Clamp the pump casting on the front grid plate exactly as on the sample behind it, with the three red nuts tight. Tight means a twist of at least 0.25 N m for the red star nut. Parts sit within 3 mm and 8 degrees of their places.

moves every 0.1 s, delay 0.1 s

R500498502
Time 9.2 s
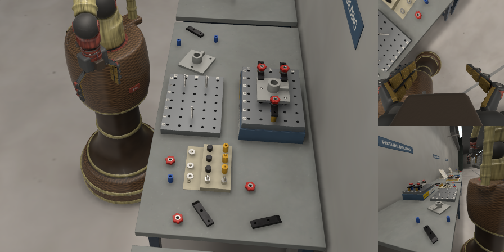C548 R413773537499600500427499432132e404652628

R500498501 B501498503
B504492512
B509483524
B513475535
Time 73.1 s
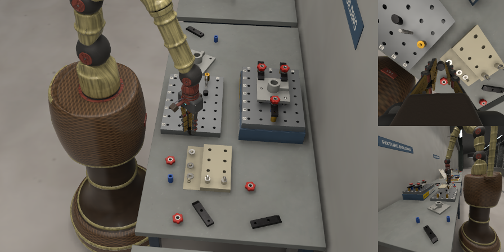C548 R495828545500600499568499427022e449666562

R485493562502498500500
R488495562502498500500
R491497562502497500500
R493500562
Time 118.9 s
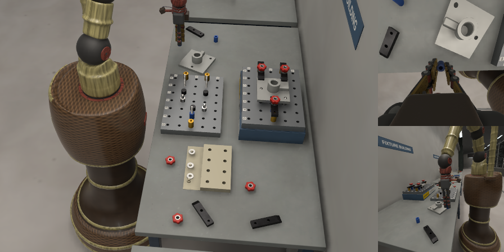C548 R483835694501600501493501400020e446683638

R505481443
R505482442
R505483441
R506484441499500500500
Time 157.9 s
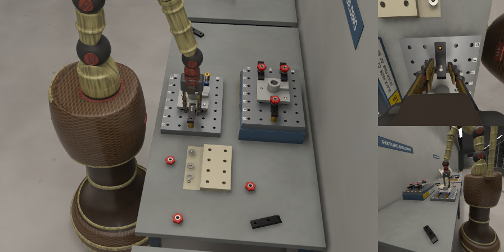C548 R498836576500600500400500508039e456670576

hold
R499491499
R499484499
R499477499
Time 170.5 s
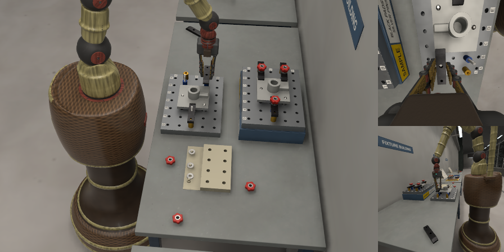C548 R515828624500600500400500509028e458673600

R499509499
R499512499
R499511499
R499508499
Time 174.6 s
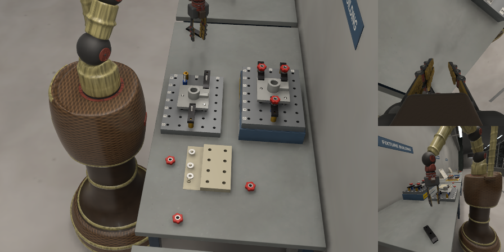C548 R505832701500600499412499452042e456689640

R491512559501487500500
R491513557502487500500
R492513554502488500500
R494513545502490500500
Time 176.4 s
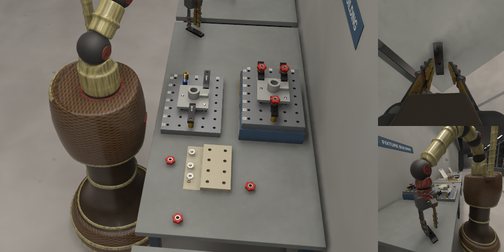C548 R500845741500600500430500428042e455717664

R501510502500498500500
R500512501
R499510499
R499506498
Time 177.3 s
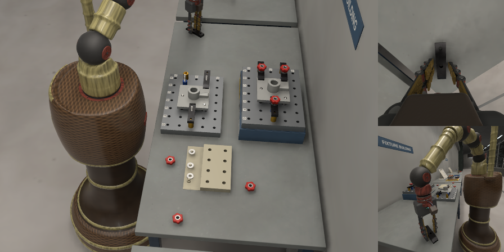C548 R501852742500600500432500427042e456722666

hold
hold
hold
hold
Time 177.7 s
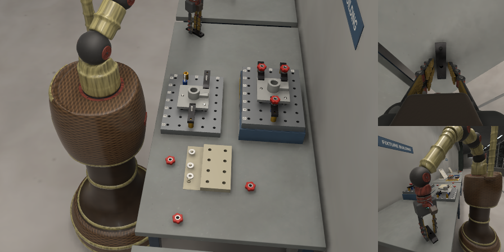C548 R501852742500600499433500426039e456722666

hold
hold
hold
hold
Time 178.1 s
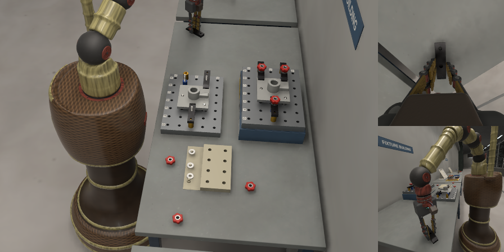C548 R501852742500600499433500426028e456722666

hold
hold
R499492498
R499485497501499500500
R498479489501494500500
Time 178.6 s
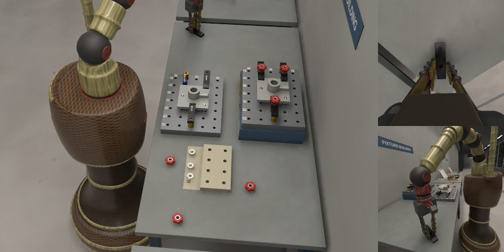C548 R501851742500600500433500426028e456722666

R497478476500488500500
R495478461500480500500
R495477450500473500500
R494478443499469500500
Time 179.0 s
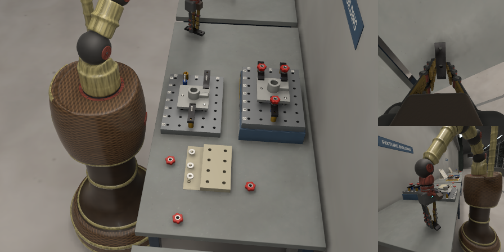C548 R500843730500600501451501413028e455710660

R494479440499468500500
R493481440499467500500
R494482440499466500500
R494483439498466500500
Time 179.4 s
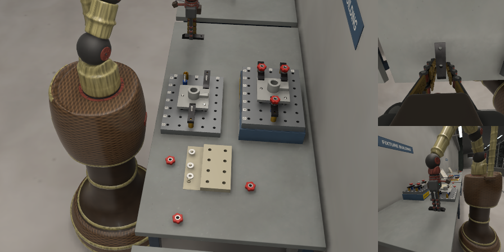C548 R497835705501600502498502400028e453692645

R494483439498467500500
R494484439499467500500
R493485439499466501500
R493486438499466501500
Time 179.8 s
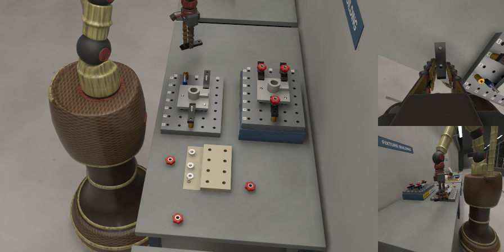C548 R495829678500600501546501411028e450679630

R494486438499466500500
R494487438499466500500
R494488439499466500500
R494491442499468500500
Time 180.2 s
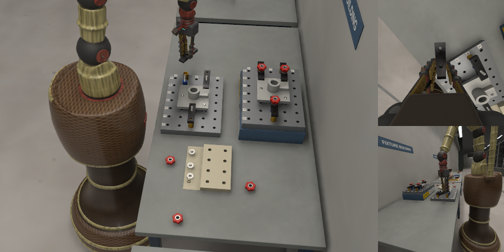C548 R492824652500600501584501445028e446670614

R495494447499470499500
R495497456499475499500
R496500466499481500500
R498502479499488500500
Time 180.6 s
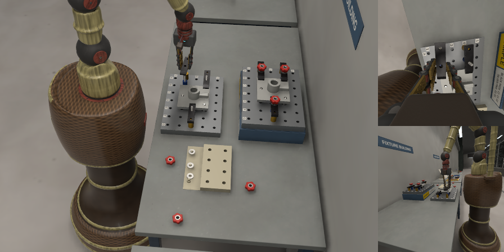C548 R490823631500600501599500483028e442665601

R499503489499494500500
R500501495499497500500
R500500497
hold
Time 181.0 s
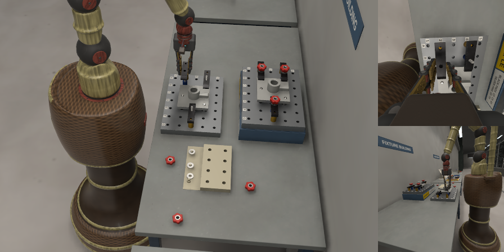C548 R490824627500600500600500492028e443665599

hold
hold
Re504497503
hold
hold
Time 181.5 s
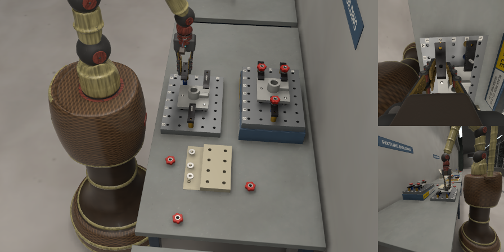C548 R490825626500600500600500492028e443665600

hold
R498501499
R498505499
R498506499
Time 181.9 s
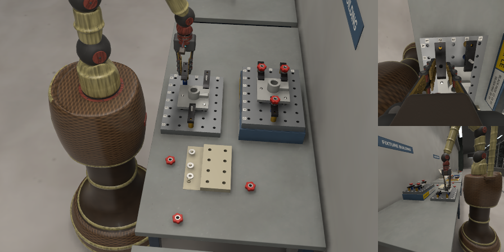C548 R490825626500600500600500492028e444665600

R499504500
R499501500
R499499499
hold
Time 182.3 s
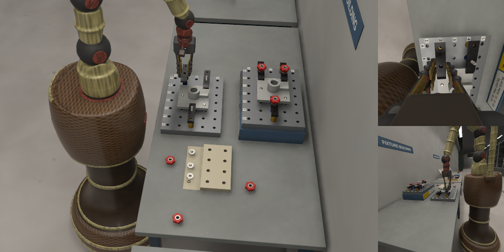C548 R490828627500600500600500492028e446667601

hold
R499503499
R499509499
R499512499
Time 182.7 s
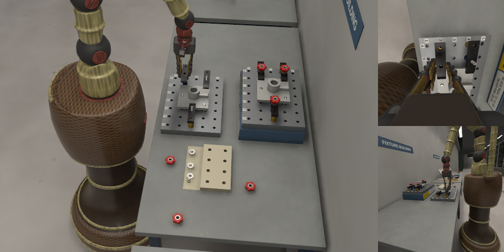C548 R490829626500600500600500492028e446667601

R499510499
R499508499
R499506499
R499502499
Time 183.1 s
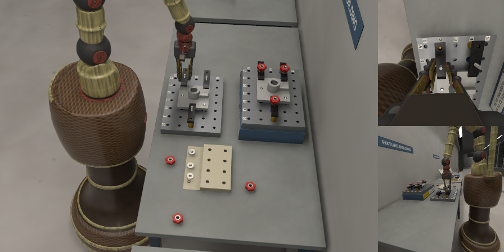C548 R490835627499600500600501492028e450671604

R499499499
hold
hold
R499500499500500500511
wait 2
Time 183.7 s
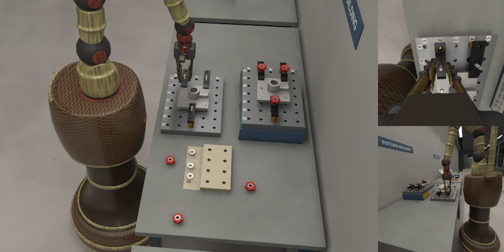C548 R490835626500600500600500492028e451671604

hold
hold
hold
hold
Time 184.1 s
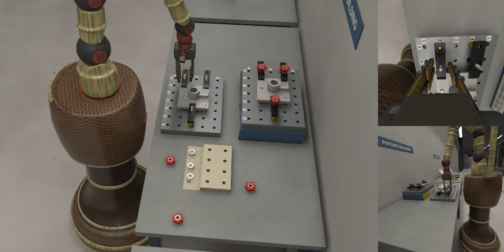C548 R490836626500600500600500492039e451672604

hold
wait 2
R499491500
R499484500
R499477499
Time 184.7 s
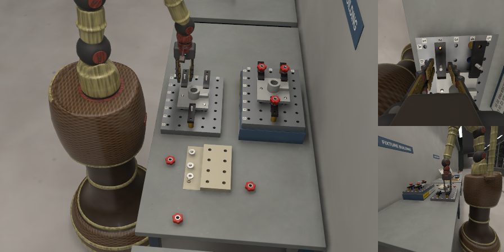C548 R490835627500600500600500492039e450671604

R498474497
R499475492500503500500
R500481483500506500500
R502487467500511500500
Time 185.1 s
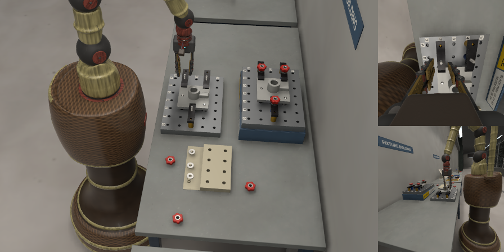C548 R490825625500600500600500490039e443665599

R502492452500515500500
R502496443500518500500
R502500440499520500500
R502503439499521500500
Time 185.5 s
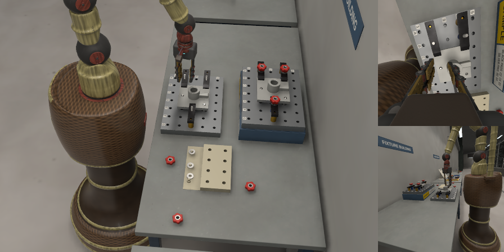C548 R491821607500600501596500470039e440662589

R503504439499520500500
R503506438498520500500
R503507438498521500500
R502508439498521500500
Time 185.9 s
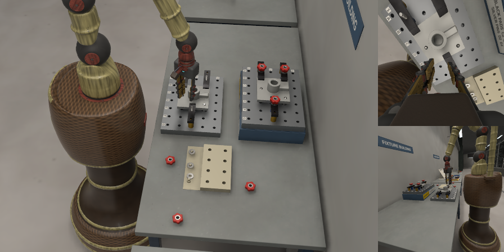C548 R492824581500600502582501443039e442663578

R502510439498520500500
R503511439498520500500
R503511439498520500500
R503512439498520500500
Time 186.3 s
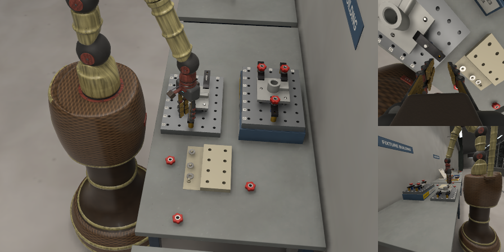C548 R494828555500600502561502421039e447666566

R502514440498520500500
R502515442498519500500
R503516446498517500500
R502516455498514500500
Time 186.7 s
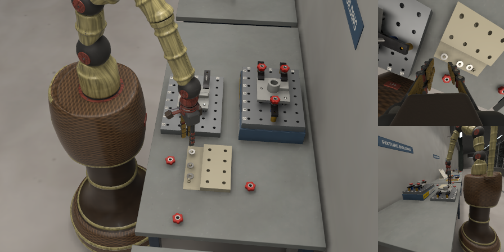C548 R495834530500600502536502407039e452672551

R501515466498511500500
R501511480498507499500
R501507491498504499500
R500503497
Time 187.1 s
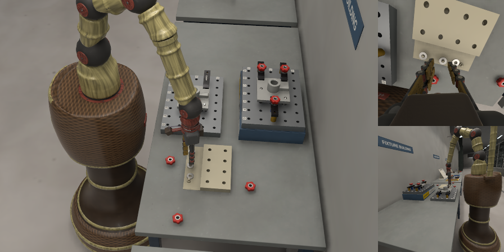C548 R495841514500600501520501402039e456678541

R499502499
hold
hold
hold
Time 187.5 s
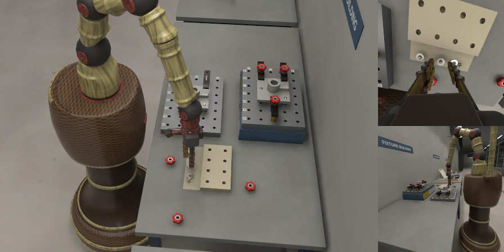C548 R496842513500600500519500402039e457679540

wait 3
R500499502
R500499503
hold
hold
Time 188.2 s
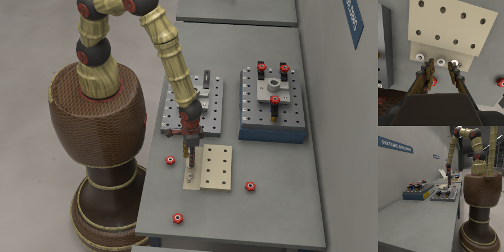C548 R496843514500600500519500402039e457679540

hold
R499506501
R499514501
R499516501
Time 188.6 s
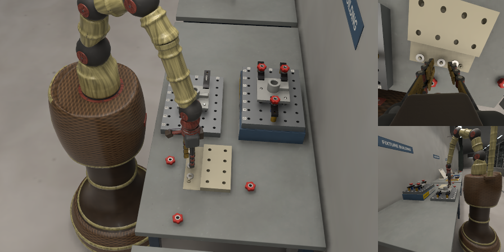C548 R496845514500600500519500402039e458680540

R500512500
R499506501
hold
hold
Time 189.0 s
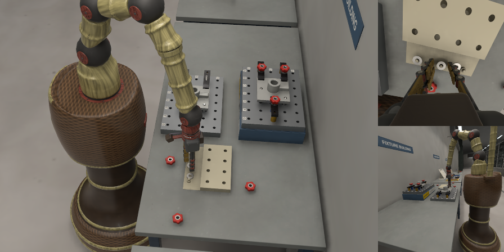C548 R496850514500600500519500402039e461684538

R499498501500500500478
hold
hold
hold
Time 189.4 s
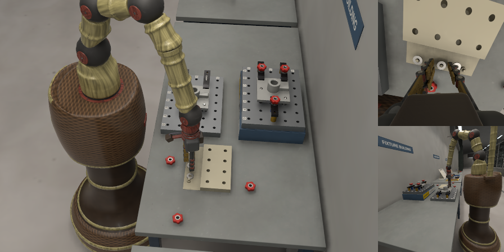C548 R496850514500600500519500402039e461684538

hold
hold
hold
hold
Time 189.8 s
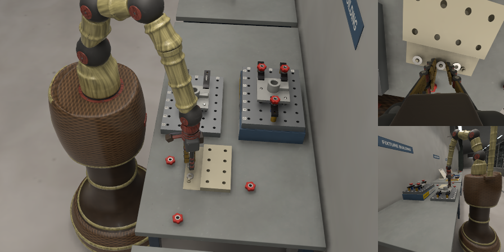C548 R496850514500600500519500402027e461684538

hold
hold
hold
hold
R499492501
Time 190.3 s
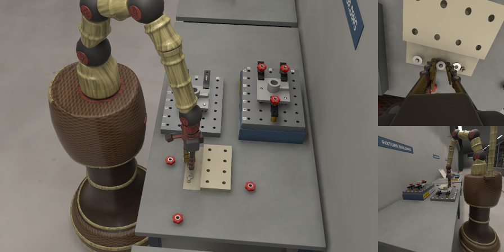C548 R496850514500600500519500402026e461684538

R499485503
R499479510
R500477519
R501474533
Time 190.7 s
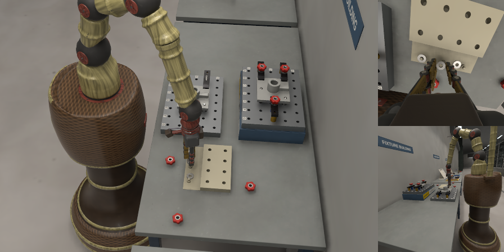C548 R496844517500600500519500402026e458680541

R501472546
R500473554
R501474556
R501477557
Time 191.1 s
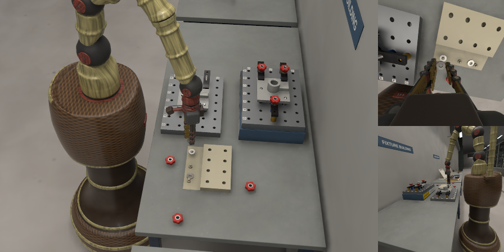C548 R496833536500600499519499402026e453671554

R501479557
R501482557
R501485555
R500491548
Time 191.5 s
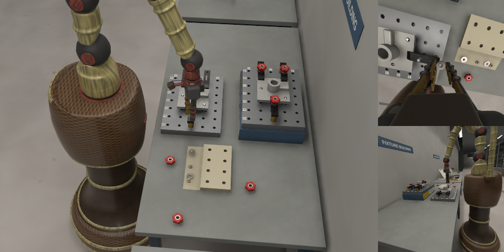C548 R498824561501600499519498402026e446665569

R500497538
R501502523
R501504510
R500503503
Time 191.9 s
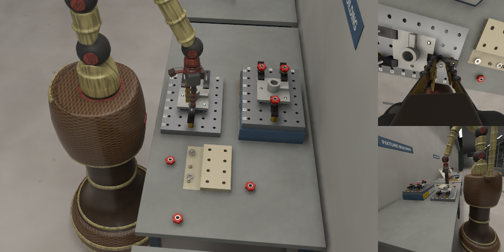C548 R498824575500600499519499402026e445664576

R499501501
R499500501500500500500
hold
hold
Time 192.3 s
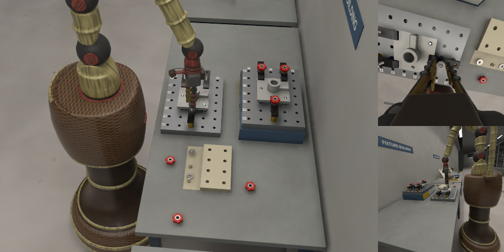C548 R498825576500600500519500402026e446664576

hold
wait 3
R498499497
hold
hold
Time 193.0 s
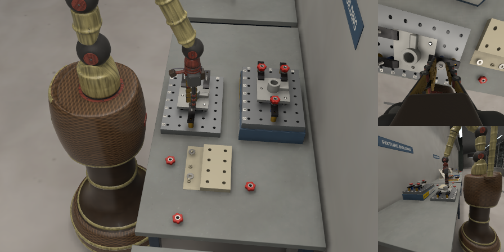C548 R498825576500600500519500402026e446664576

hold
hold
hold
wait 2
R499502499e509502500
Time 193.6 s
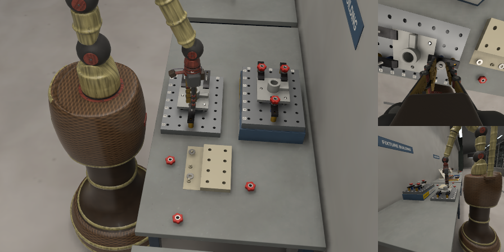C548 R498825575500600500519500402026e446664576

R500506499
R500507499
R499506499
hold
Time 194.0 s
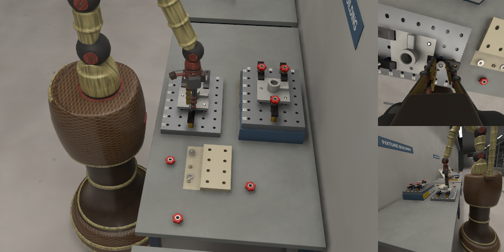C548 R498828575500600500519500402026e450666576

hold
R499498499
hold
R499500499
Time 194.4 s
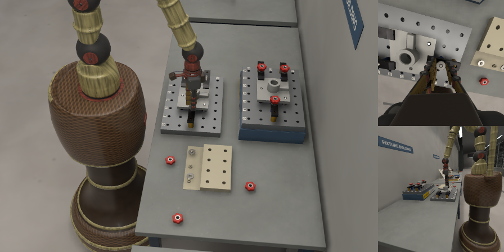C548 R498829575500600500519500402026e450666576

R499503499
R499506499
R500507499
R500507499
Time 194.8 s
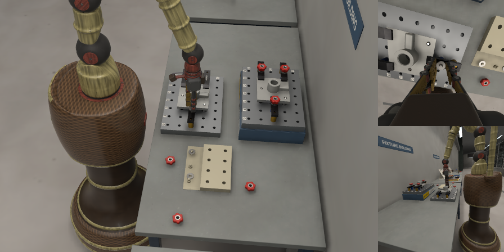C548 R498831575500600500519500402026e452667576

hold
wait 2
R499499499500500500512
hold
hold
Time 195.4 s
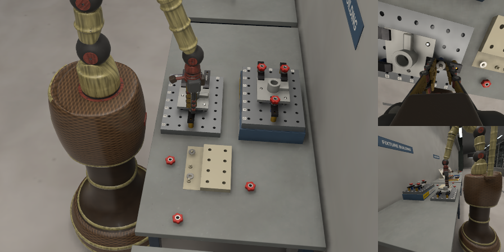C548 R498832575500600500519500402026e454668576

hold
hold
hold
hold
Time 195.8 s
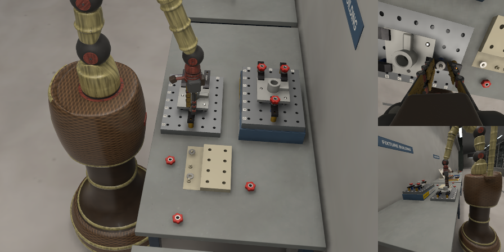C548 R498833575500600500519500402038e454668576

hold
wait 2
R499491499
R499484499
R499479497
